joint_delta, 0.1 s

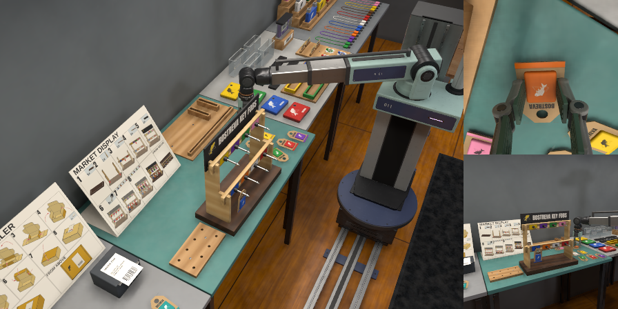R joints 61 85 136 136 0 -85 91, 408 -637 823, 0 -1 -100, -48 88 -1, 35. Torso joints 626. Base. Camera 1893 95 2148, -64 -35 -68, -48 88 0

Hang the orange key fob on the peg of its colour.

R500502500500500498500493 B500500500
